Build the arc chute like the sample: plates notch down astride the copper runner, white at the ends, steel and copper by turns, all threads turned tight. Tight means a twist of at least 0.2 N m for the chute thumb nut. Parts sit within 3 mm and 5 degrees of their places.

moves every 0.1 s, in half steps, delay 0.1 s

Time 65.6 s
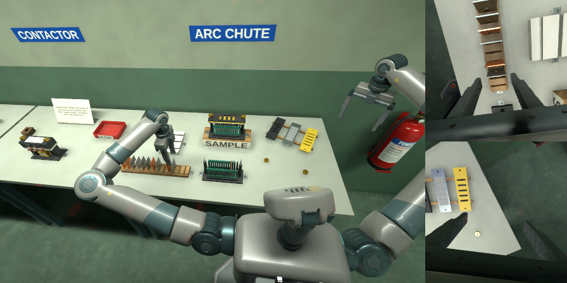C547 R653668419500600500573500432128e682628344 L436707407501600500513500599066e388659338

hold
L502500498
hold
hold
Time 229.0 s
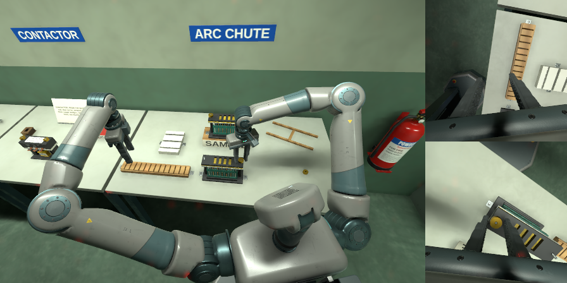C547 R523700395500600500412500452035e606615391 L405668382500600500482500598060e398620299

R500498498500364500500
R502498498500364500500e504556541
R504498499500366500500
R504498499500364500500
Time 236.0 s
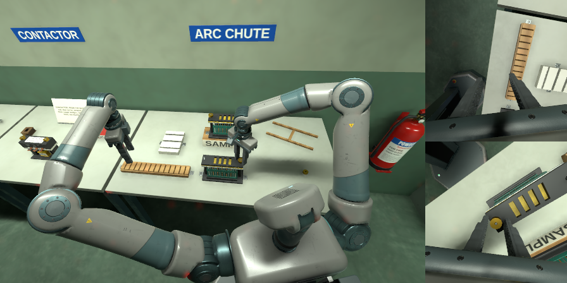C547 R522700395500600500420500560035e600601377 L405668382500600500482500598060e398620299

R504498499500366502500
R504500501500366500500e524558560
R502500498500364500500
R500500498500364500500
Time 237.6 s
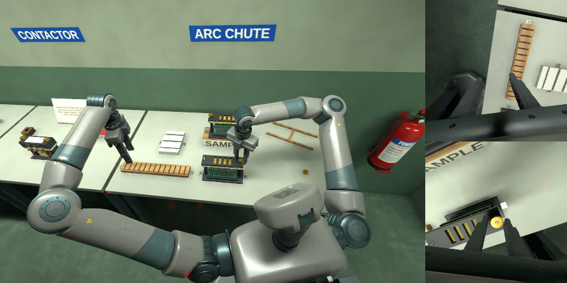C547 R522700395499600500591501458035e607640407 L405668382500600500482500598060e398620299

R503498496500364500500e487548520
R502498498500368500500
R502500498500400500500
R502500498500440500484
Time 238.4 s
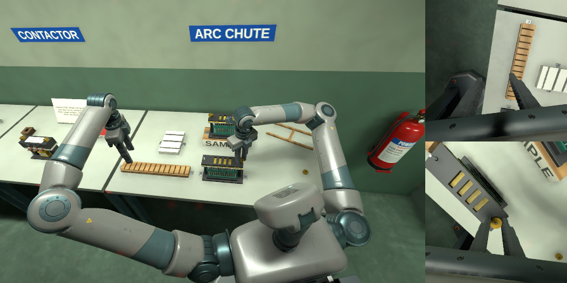C547 R523700395500600500585500553024e604649411 L405668382500600500482500598060e398620299

R501498496500542500494
R501498496500586500500e506468489
R501498496500620500500
R501498496500632500500
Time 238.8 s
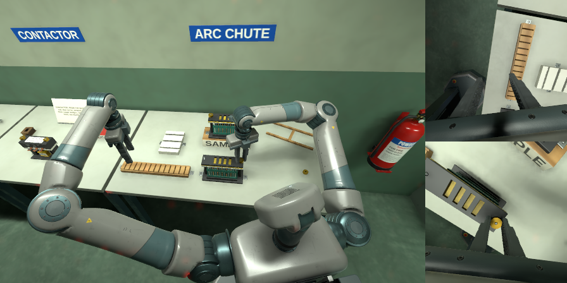C547 R523700395500600500599500515024e605645409 L405668382500600500482500598060e398620299

R501498496500636500500e507454479
R501498496500636500500
R499498496500638502500
R499498496500636502500e504450474
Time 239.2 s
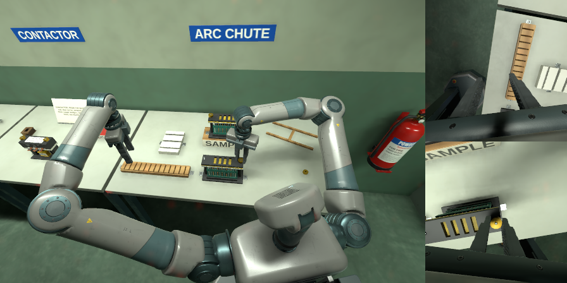C547 R523700395501600500578499438024e607637405 L405668382500600500482500598060e398620299

R499498496502636502500
R499498496502636500500
R498498498502638500500e498448469
R498498498500638502500
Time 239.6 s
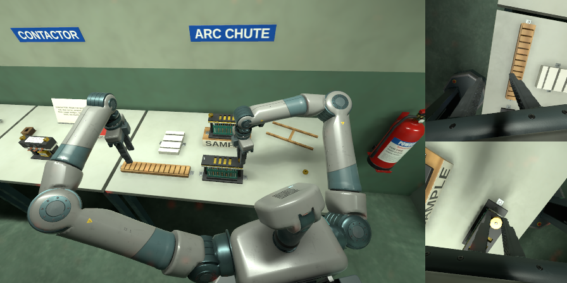C547 R523700395501600500507500400024e607628400 L405668382500600500482500598060e398620299

R498498498502636502500e497444463
R498498498502636502500
R498496498502636502500
R498496498502636500500e486442454
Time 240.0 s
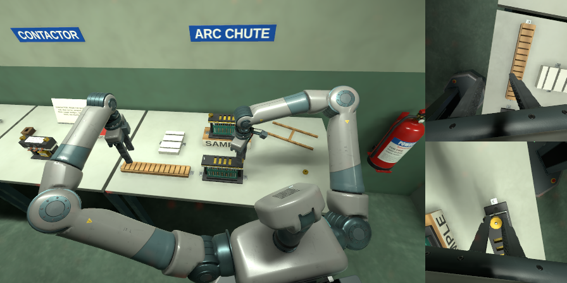C547 R523700395500600500431500427024e607618394 L405668382500600500482500598060e398620299

R498496498502636500500
R498496498502638500500
R498496498502638500500e474442444
R500496498500636500500
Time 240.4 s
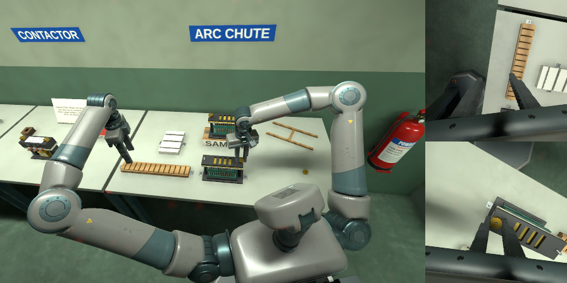C547 R523700395500600500400500501024e604608385 L405668382500600500482500598060e398620299

R500496498500636500500
R500496498502636500500e461444434
R500496498502636500500
R500496498502636500500
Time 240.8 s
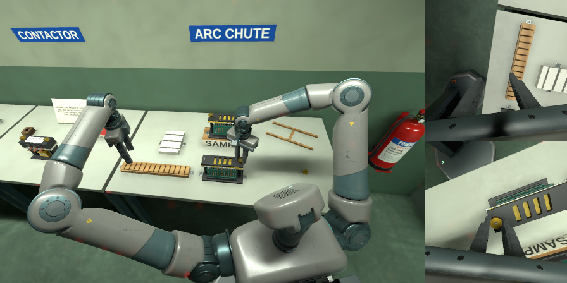C547 R523700395500600500433500574024e598598373 L405668382500600500482500598060e398620299

R500496498502636500500
R500496498500632500500
R500496498500594500500
R502496498502550500500
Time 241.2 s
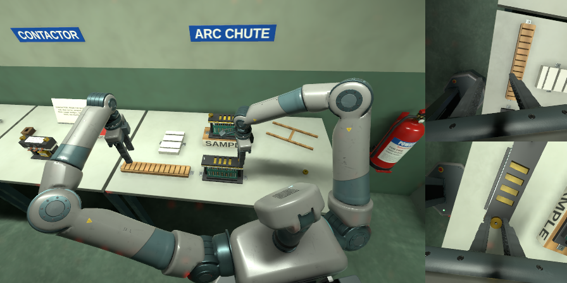C547 R523700395500600500504500600024e590591362 L405668382500600500482500598060e398620299

hold
hold
hold
R500496498500500500511
hold
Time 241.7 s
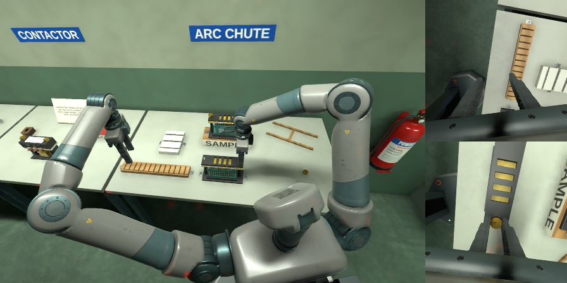C547 R523700395500600500511500599024e589591360 L405668382500600500482500598060e398620299

hold
hold
R504498499500496500500
R504500499500458500500
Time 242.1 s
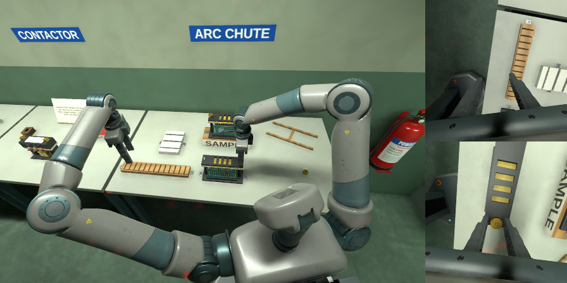C547 R522700395500600500510500599035e589591360 L405668382500600500482500598060e398620299

R504500499500414500500
R502500498500380500500
R502500498500368500500
R502498498500364502500
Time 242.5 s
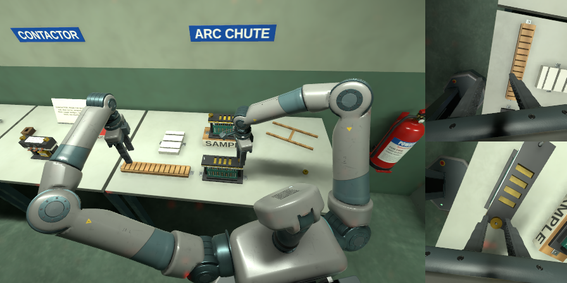C547 R523700395500600500460500591035e596596370 L405668382500600500482500598060e398620299

R502498498500364502500
R502498498500364502500
R502500498500364500500e525556562
R502500498500364500500
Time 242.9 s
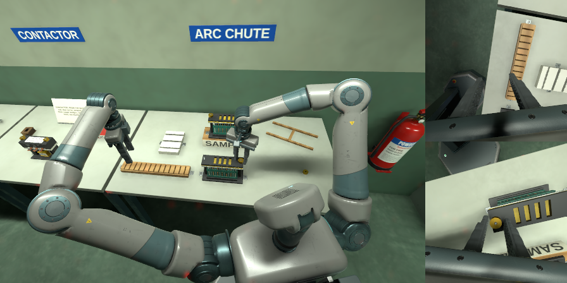C547 R523700395500600500405500531035e603606383 L405668382500600500482500598060e398620299

R502498498500366500500
R502498498500366500500
R502498498500364500500e513558550
R502500498500364500500
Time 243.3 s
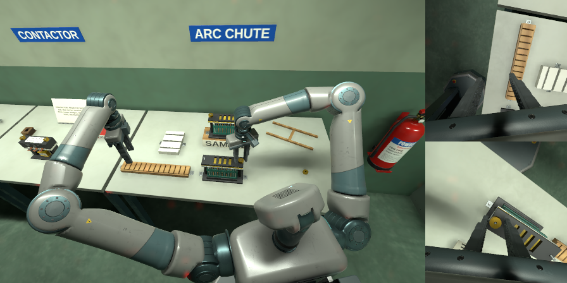C547 R523700395500600500413500450035e606616392 L405668382500600500482500598060e398620299

R502500498500364500500
R502500498500364500500e504558541
R502498498500364500500
R502498498500364500500
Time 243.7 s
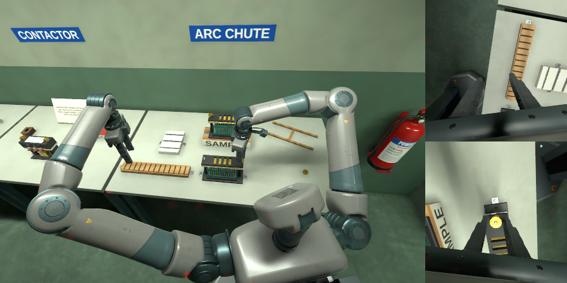C547 R523700395500600500479500402035e607626399 L405668382500600500482500598060e398620299

R503500496500364500500e497556532
R502500498500364500500
R502500498500364500500
R502498498500366500500e492552527
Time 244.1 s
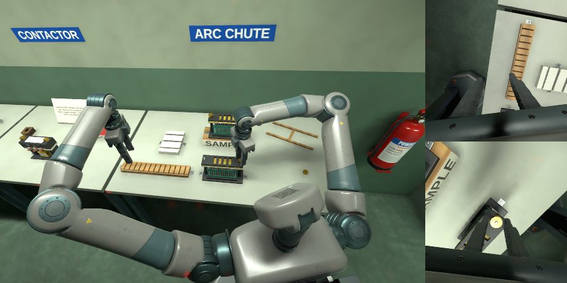C547 R523700395500600500559501419035e607636405 L405668382500600500482500598060e398620299

R502498498500366500500
R502498498500364498500
R503500496500364498500e487548520
R502500498500364500500
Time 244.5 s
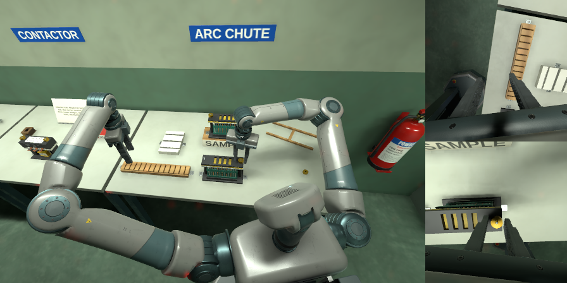C547 R523700395500600500599500489035e606645409 L405668382500600500482500598060e398620299

R502498498500368500500
R502498498500400500500e491526509
R502498498500440500481e496504501
hold
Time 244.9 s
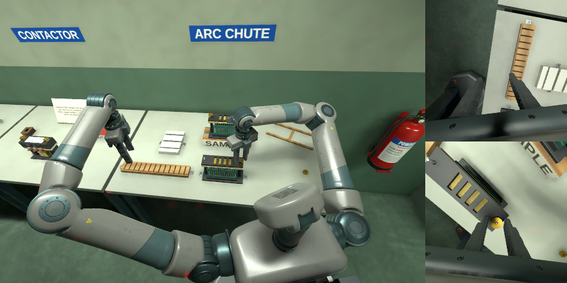C547 R523700395500600500582500558035e604650411 L405668382500600500482500598060e398620299

R502498498500492500500
R501498496
R501498496500506500500
R501498496500542500500
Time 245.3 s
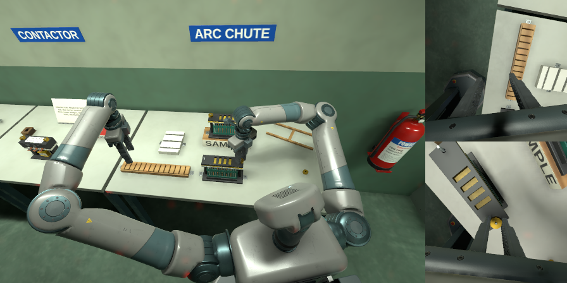C547 R523700395500600500578500563024e605649410 L405668382500600500482500598060e398620299

R501498496500586500490e506470489
R501498496500618500500
R501498496500630500500
R501498496500632500500e507452479
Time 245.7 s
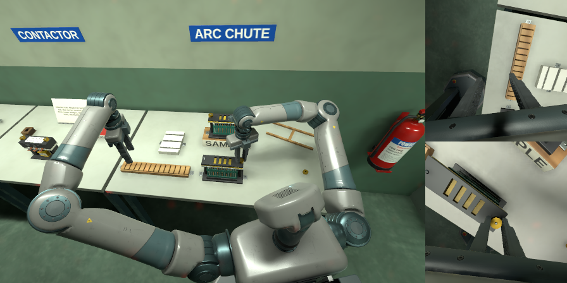C547 R523700395500600500598500517024e606643408 L405668382500600500482500598060e398620299

R501498496500634500500
R499498496500634500500
R499498496500634500500
R499498496500634502500e502452474
